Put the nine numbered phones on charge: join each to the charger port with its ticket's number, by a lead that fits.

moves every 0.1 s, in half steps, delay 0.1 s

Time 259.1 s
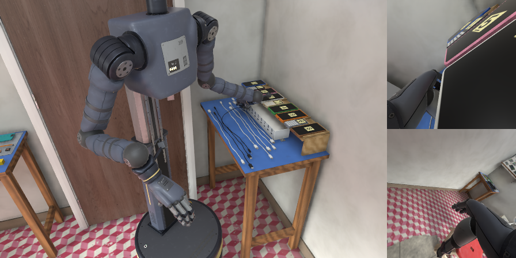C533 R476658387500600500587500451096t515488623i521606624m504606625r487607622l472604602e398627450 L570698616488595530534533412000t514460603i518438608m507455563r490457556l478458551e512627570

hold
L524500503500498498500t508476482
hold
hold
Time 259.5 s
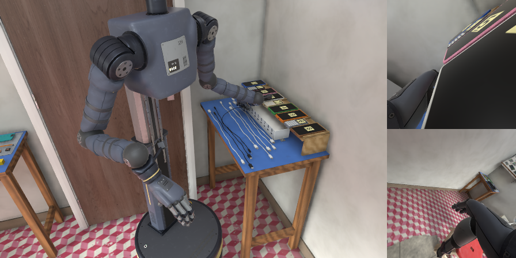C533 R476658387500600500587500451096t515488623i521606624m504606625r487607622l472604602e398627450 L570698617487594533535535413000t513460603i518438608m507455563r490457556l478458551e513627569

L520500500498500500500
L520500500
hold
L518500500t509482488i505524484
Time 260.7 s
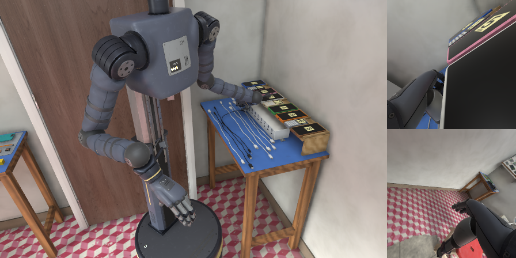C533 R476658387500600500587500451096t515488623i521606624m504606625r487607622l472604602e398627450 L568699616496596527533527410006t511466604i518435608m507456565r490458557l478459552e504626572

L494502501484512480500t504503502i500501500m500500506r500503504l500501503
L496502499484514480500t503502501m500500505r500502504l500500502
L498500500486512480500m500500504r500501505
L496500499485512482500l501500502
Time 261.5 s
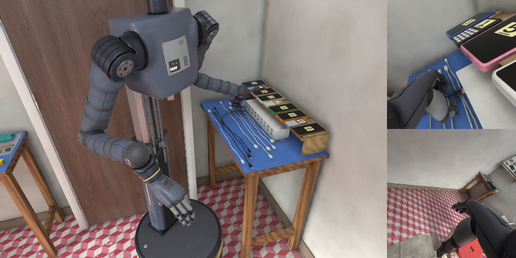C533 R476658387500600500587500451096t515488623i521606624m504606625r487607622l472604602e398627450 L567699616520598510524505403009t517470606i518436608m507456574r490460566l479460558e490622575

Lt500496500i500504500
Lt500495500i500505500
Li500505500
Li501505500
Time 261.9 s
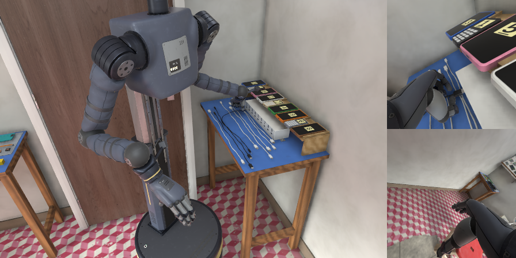C533 R476658387500600500587500451096t515488623i521606624m504606625r487607622l472604602e398627450 L567699616519598510524505403004t517467606i518440608m507456574r490460566l478461559e490622575

Lt500499500i501505500
Lt500499500i501505500
Lt500498500i500505500
Lt500497500i500504500
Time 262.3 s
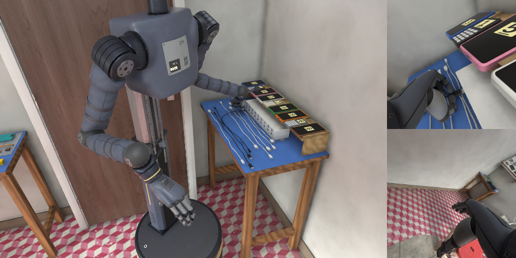C533 R476658387500600500587500451096t515488623i521606624m504606625r487607622l472604602e398627450 L567699616519598510524505403000t517465606i519446608m507456574r490460566l478461559e490622575

Lt500497500
Lt500497500
Lt500496500
Lt500496500
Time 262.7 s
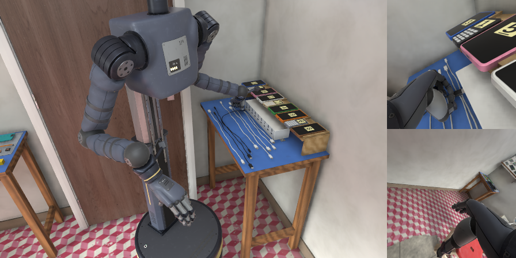C533 R476658387500600500587500451096t515488623i521606624m504606625r487607622l472604602e398627450 L567699616519598510524505403000t517461606i519448608m507456574r490460566l478461559e490622575

Lt500500499i500502499
L502500500t501498499i501504498m500500498r500500498l501500498
Lm500500497r500500497
L504500499500496500500m500500497r500500497l500500497
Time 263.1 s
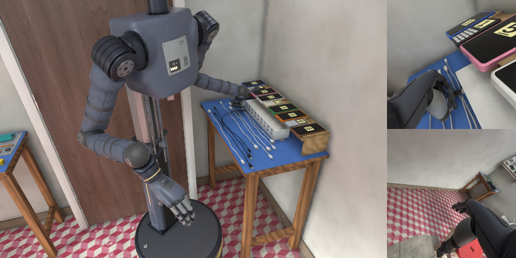C533 R476658387500600500587500451096t515488623i521606624m504606625r487607622l472604602e398627450 L567699616519598510524505403000t518460606i519449608m507456572r490460564l479460558e490622575

L506500499500492500500t500498499m500500497r500500497
L510500500500490500500r500499498l500500498
L510500502500492500500m500500498
L510498502500492500500r500499499
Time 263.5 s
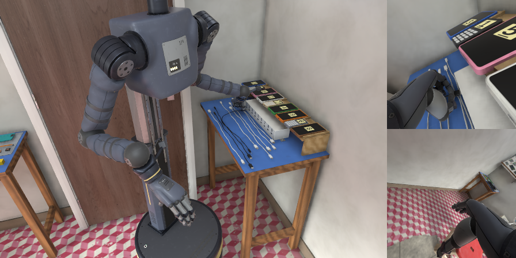C533 R476658387500600500587500451096t515488623i521606624m504606625r487607622l472604602e398627450 L568699616519598511529505404000t517460606i520449608m507456569r490459561l478460556e492623574

L510500500500492500500
L508500500500492500500i500502499l500499500
L508500502500492500500
L510498502500494500500
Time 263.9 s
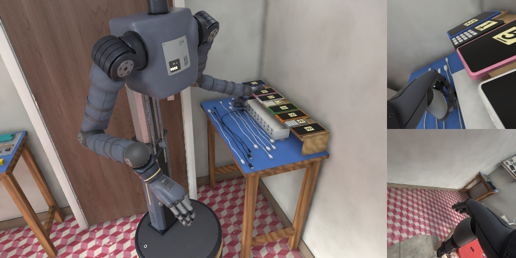C533 R476658387500600500587500451096t515488623i521606624m504606625r487607622l472604602e398627450 L571699616518598512535505406000t517460606i519449608m507456568r490459561l478460555e496625573

L510500500500494500500
L508500502500492500500
L508500502500492500500t500499498i500501498
hold
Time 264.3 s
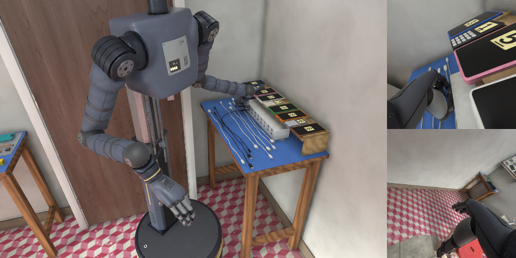C533 R476658387500600500587500451096t515488623i521606624m504606625r487607622l472604602e398627450 L572699617518598513539505408000t517460606i519449608m507456568r490459561l478460555e499625572

Lt500499499
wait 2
Lt500499500i501500500
Lt500504500i499494500m499500502r500500502l500500501
Lt500509501i498488501m500501504l501502503
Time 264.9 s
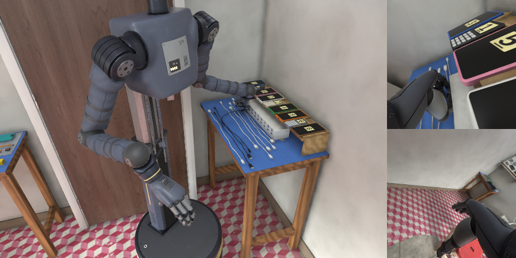C533 R476658387500600500587500451096t515488623i521606624m504606625r487607622l472604602e398627450 L573699617518598513540505409000t517461606i520448607m507456568r490459561l478460555e500626572

Lt500510502i498488500m500500505
Lt500507501m500500502r500500502l501501503
Lt500503500m500500502r500500502l500500502
Lr500500502
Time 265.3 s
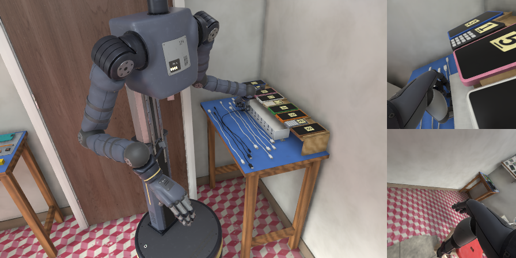C533 R476658387500600500587500451096t515488623i521606624m504606625r487607622l472604602e398627450 L573699617517598513540505409010t517471607i518435607m507457574r490459565l479461559e500626572

hold
L498500498r500501501
L497500497500502500500
L492498498500506500500
L490494498500512500500
L488482497500510502500e474486517
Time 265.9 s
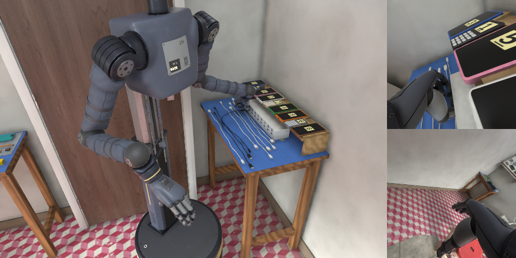C533 R476658387500600500587500451096t515488623i521606624m504606625r487607622l472604602e398627450 L572699616518598512539505408010t517471607i518435607m507457574r490460566l479461560e499625572

L488466497499506504500
L482456498499504512500
L470458497497504524500
L470478497496504528500
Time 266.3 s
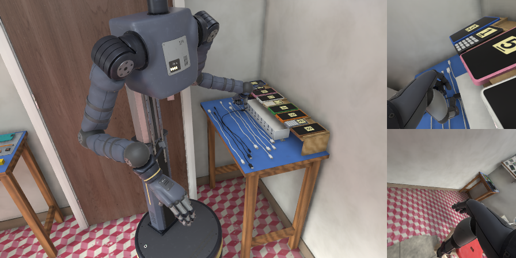C533 R476658387500600500587500451096t515488623i521606624m504606625r487607622l472604602e398627450 L568692616512599511533507406010t517471607i518435607m507457574r490460566l479461560e493622576

L478512497495502523500
L486534497497502514500
L496532499499502506500
L500522500
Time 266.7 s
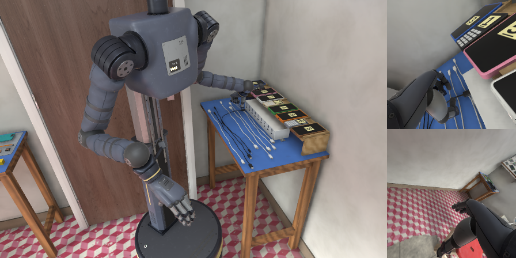C533 R476658387500600500587500451096t515488623i521606624m504606625r487607622l472604602e398627450 L563694615498600508530508405010t517471607i518435607m507457574r490460566l479461560e495622576

L500510500
L500504500
L500502500
hold
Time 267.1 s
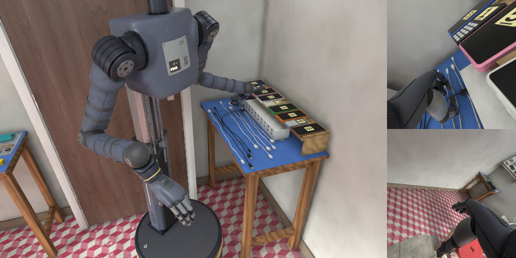C533 R476658387500600500587500451096t515488623i521606624m504606625r487607622l472604602e398627450 L563696615498600508529508405010t517471607i518435607m507457574r490460566l479461560e496622576

hold
L511510506500502500500
L520520513
L521524515502504500500
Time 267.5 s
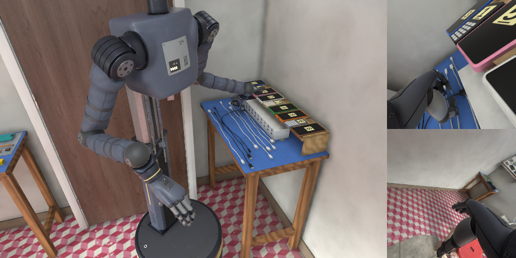C533 R476658387500600500587500451096t515488623i521606624m504606625r487607622l472604602e398627450 L565699617498600508529508405010t517471607i518435607m507457574r490460566l479461560e499623576

L516524512
L509520506500502500500
L502514500
L499508494
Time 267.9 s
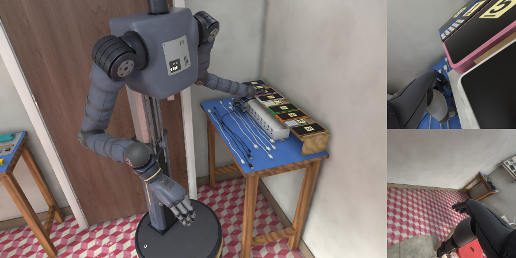C533 R477658387500600500587500451096t515488623i521606624m504606625r487607622l472604602e398627450 L567703618498600508527509404010t517471607i518435607m507457574r490460566l479461560e502624575

L500504490
L500506492
L500510498
hold
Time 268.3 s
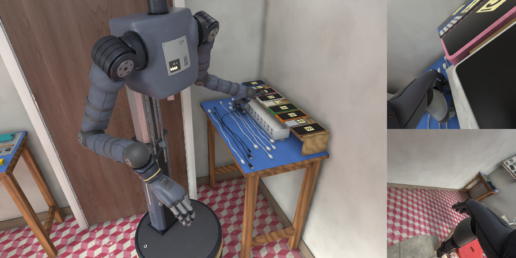C533 R476658387500600500587500451096t515488623i521606624m504606625r487607622l472604602e398627450 L567704617498600509527509404010t517471606i518435607m507457574r490460566l479461560e503624574

Lt501500501
hold
hold
L498508502t501496501i501504501
hold
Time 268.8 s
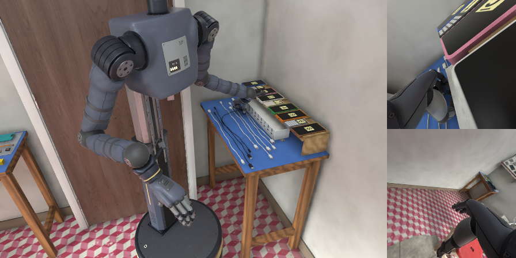C533 R476658387500600500587500451096t515488623i521606624m504606625r487607622l472604602e398627450 L567704617498600508527509404010t517471606i518435607m507457574r490460566l479461560e503624574

Lt501496501i500505500
Li500506500
Lt500500501i500501500
Lt501500500i501503498
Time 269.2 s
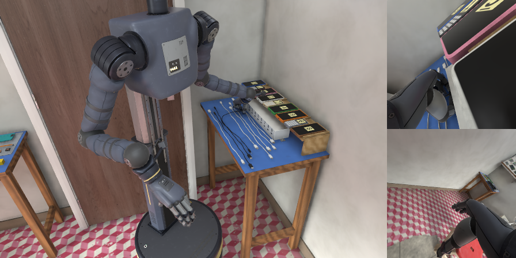C533 R476658387500600500587500451096t515488623i521606624m504606625r487607622l472604602e398627450 L567704617498600509527509404004t517467606i518440609m507457574r490460566l479461560e503624574

Lt501496498i501507496m500500497r500500497l500500498
L498508502t501493498i501509496l501500497
L500504502t501491497i502511495m500500497r500500497e503496507
L498492502t502481491i504519488m500500497r500500497l501499497
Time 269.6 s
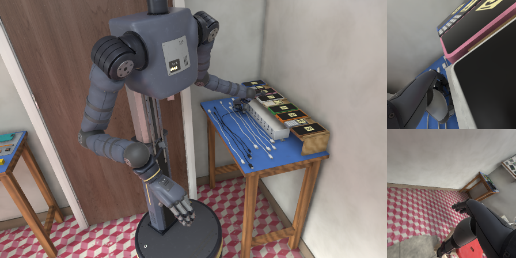C533 R476658387500600500587500451096t515488623i521606624m504606625r487607622l472604602e398627450 L567704617498600509527509404002t518466605i518441607m507457571r490460563l479461557e503624575

L498474502t504472482i506527479m500500497r500500497
L496450499504502499500t505471479i507527477m500500497r500500497l500500498
L493432496509502496500t505471479m500500497r500500497l500500498
L487418495511502494500t505472480m500500497l500500498
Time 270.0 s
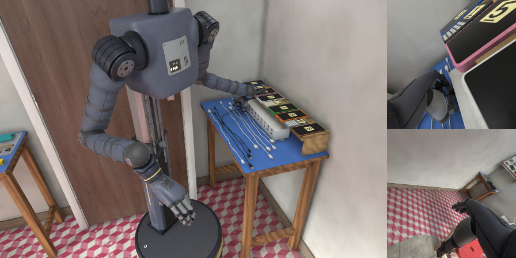C533 R477658387500600500587500451096t515488623i521606624m504606625r487607622l472604602e398627450 L567699617498600510526510404000t517464604i519442607m507457568r491460560l479460555e500623576

L485420495511504494500t505473482m500500497r499499498l500499498
L483474494511504494500e468490505
L483534494511504494500i507530476m500499498r500499499l500499499
L489562495509502498500
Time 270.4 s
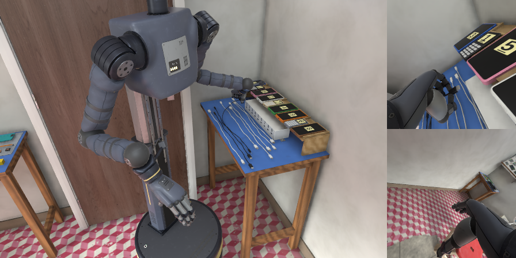C533 R476658387500600500587500451096t515488623i521606624m504606625r487607622l472604602e398627450 L564687616504598519525518405000t517463604i518440608m507457564r490459557l479460552e491620578

L497556497507502497500m500499499r500499499l500499499
L504536499
L508520500
L508510502r500499499
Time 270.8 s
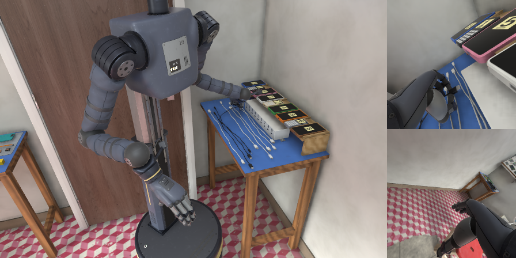C533 R477658387500600500587500451096t515488623i521606624m504606625r487607622l472604602e398627450 L563697615505597523524521405000t517462604i518440608m507455563r490458557l478459551e492623575

L503506503
hold
hold
hold
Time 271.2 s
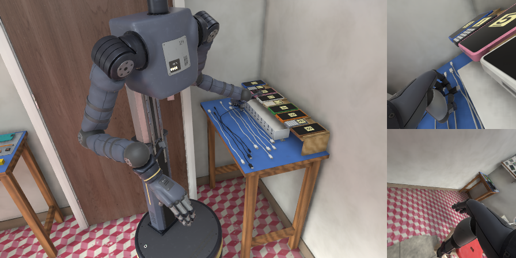C533 R476658387500600500587500451096t515488623i521606624m504606625r487607622l472604602e398627450 L564698616505597523524521405000t517462604i518440608m507455563r490458556l478459551e494623574

L508502500494496507500
L516504500489492512500
L518502500490492510500
L514504501494494507500
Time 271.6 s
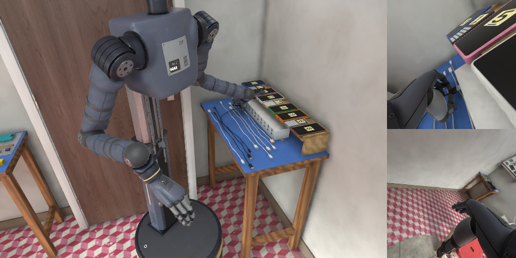C533 R476658387500600500587500451096t515488623i521606624m504606625r487607622l472604602e398627450 L566699616499598517527517405000t517462604i518440608m507455563r490458556l478459551e500624574

L510502502
L508500502
L508498502500498500500
L510498502500494500500
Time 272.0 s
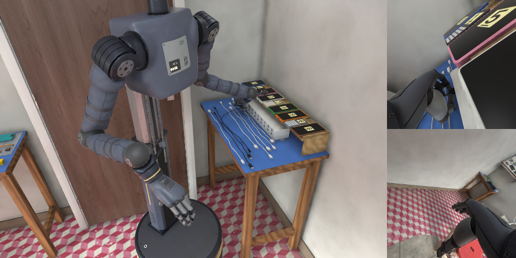C533 R476658387500600500587500451096t515488623i521606624m504606625r487607622l472604602e398627450 L568699616497599516528517406000t516462603i518440608m507455563r490458556l478459551e503624574

L512500503500490500500
L516500502500490500500t506476484i507530474
L518498502500490498500
L518498500500490498500
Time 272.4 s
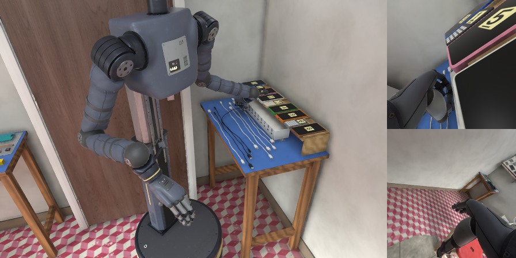C533 R476658387500600500587500451096t515488623i521606624m504606625r487607622l472604602e398627450 L569699617495599516535517408000t513461602i518440609m507455563r490458556l478459551e506625573

L518498500
Lt510478487i508531472
hold
hold
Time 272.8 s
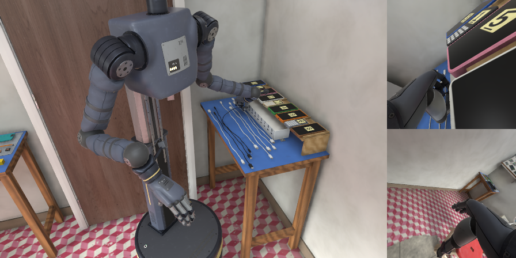C533 R476658387500600500587500451096t515488623i521606624m504606625r487607622l472604602e398627450 L569699617495599516538517409000t512460601i518439609m507455563r490458556l478459551e508626573

L521498498500490500500
L525498499500478500500
L529498500500478498500
L530496503500486498500t510477486i508531475
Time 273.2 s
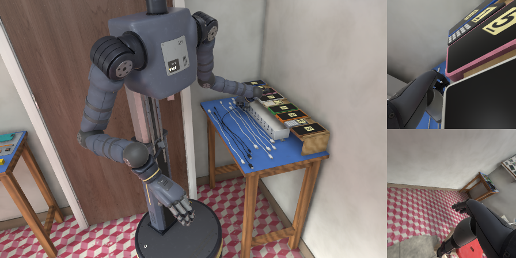C533 R476658387500600500587500451096t515488623i521606624m504606625r487607622l472604602e398627449 L570699616494599515547517413000t512460601i518440609m507455563r490458556l478459551e511626571

hold
hold
hold
Lt510478487i508531473
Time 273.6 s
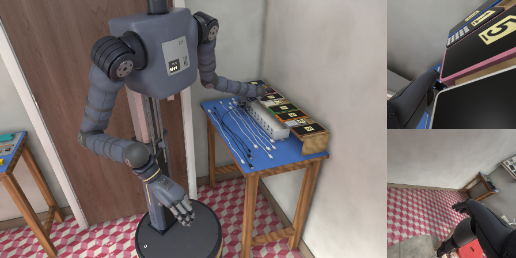C533 R476658387500600500587500451096t515488623i521606624m504606625r487607622l472604602e398627450 L572699616493599515550516415000t511459601i518439609m507455563r490458556l478459551e515626570

hold
L508500502500512500500e491494512
L504500501500524500500
L500500500500528500500
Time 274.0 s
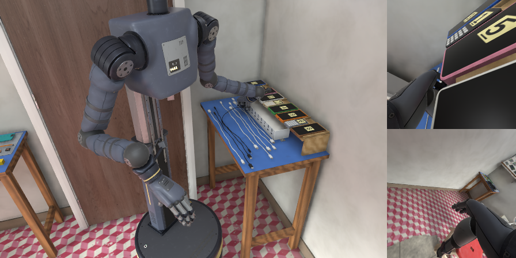C533 R476658387500600500587500451096t515488623i521606624m504606625r487607622l472604602e398627450 L571699617494599516545517413000t512459601i518439609m507455563r490458556l478459551e513626571

L498500500500526500500
L498500498500518500500
hold
hold
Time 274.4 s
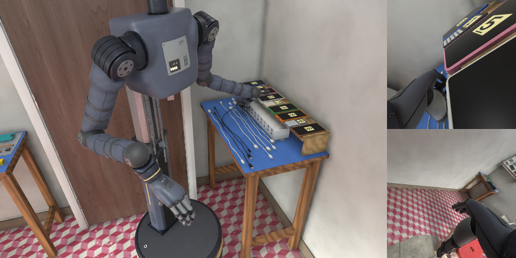C533 R476658387500600500587500451096t515488623i521606624m504606625r487607622l472604602e398627450 L571699616497599517532517407000t514459601i518438609m507455563r490458556l478459551e507625574

hold
L498498500
L494498499t507479488i508532472
L490500498500502500500
L486500497500504498500
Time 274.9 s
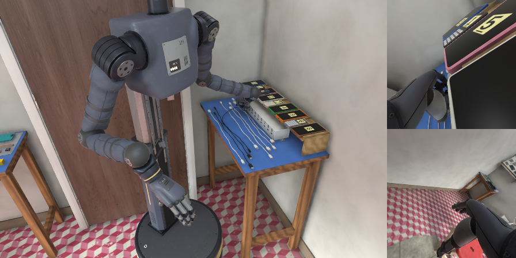C533 R476658387500600500587500451096t515488623i521606624m504606625r487607622l472604602e398627450 L571699616497599516532517407000t514459601i518438609m507455563r490458556l478459551e506625574

L480500496502510490500
L479500495503512484500
L482500498503508488500
L490500498
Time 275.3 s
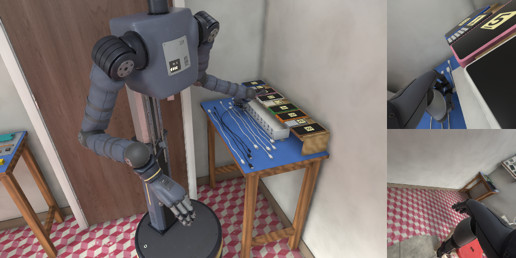C533 R476658387500600500587500451096t515488623i521606624m504606625r487607622l472604602e398627450 L567699616504598518527516405000t514459601i518438609m507455563r490458556l478459551e498624574

hold
hold
hold
hold
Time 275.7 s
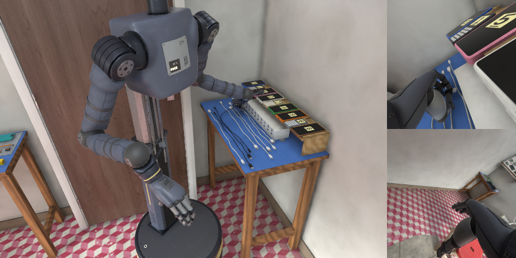C533 R477658387500600500587500451096t515488623i521606624m504606625r487607622l472604602e398627450 L566699615506598518526516405000t514459601i518438609m507455563r490458556l478459551e496624574

Lt506481490i507531473
Lt506484493i507529477r499499500
Lt505486495i506527479
Lt505487495i505526480
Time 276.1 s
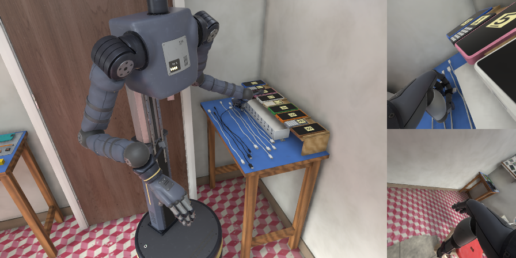C533 R476658387500600500587500451096t515488623i521606624m504606625r487607622l472604602e398627450 L566699615506598518526516405000t513460601i518439609m507455563r490457556l478459551e496624574

Lt505487495i505525481
Lt505487495i505522483
Li504521484
Li504520486
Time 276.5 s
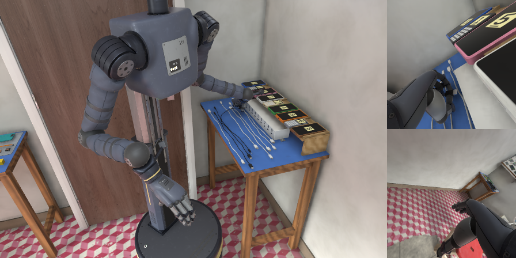C533 R476658387500600500587500451096t515488623i521606624m504606625r487607622l472604602e398627450 L566699615506598518526516405000t513463604i519442608m507455563r490457556l478459551e496624574

Lt505485493i504519487
L500494498
L499482496i504518487
L493484486498496500500
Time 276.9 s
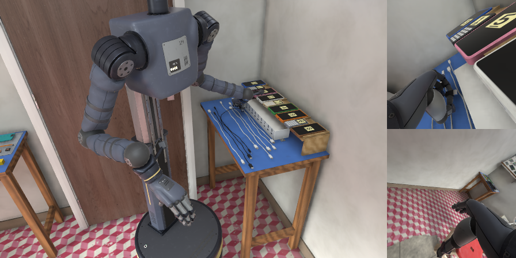C533 R476658387500600500587500451096t515488623i521606624m504606625r487607622l472604602e398627450 L567698615506598518526516405000t513464604i518442608m507455563r490457556l478459551e496624574

L488506473492486498500
L491524467488482497500
L503532476490486500500
L515530489496492501500e530508492
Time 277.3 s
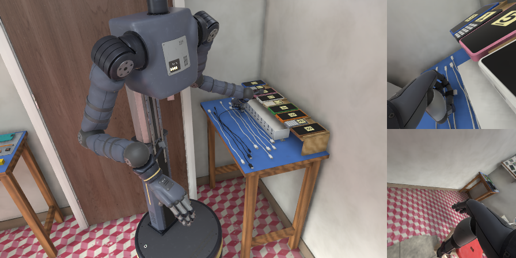C533 R476658387500600500587500451096t515488623i521606624m504606625r487607622l472604602e398627450 L565700610506599513535510407000t513464604i518442608m507455563r490457556l478459551e497626570

L518520500
L513510505
L507504504
Lt505485492i504518488
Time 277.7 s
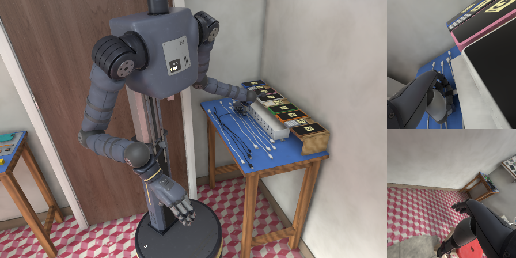C533 R477658387500600500587500451096t515488623i521606624m504606625r487607622l472604602e398627450 L568704609505599512537510408000t513464604i518442608m507455563r490457556l478459551e501627570

hold
hold
Lt502491496i502510494
L498498500t500499500i500501500
Lt500501500i500499500
